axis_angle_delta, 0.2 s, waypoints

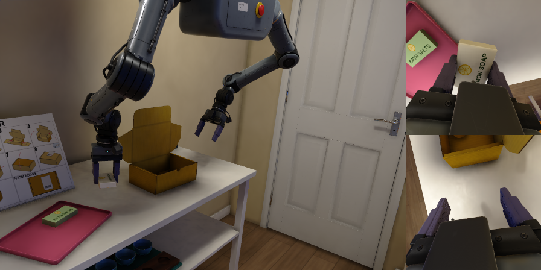R 252 -277 162, 0 56 -83, 100 1 0, 90. L 204 305 112, 1 1 -100, -45 -89 -1, 54. Base. Camera -756 1009 610, 60 -75 -26, -76 -64 9

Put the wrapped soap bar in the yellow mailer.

right position: 0.0 0.0 0.0
left position: 0.5 -5.4 0.8; rotation: 0.00 0.00 1.00 6.5; gripper: 4.4
base: 0.0 0.0 0.0
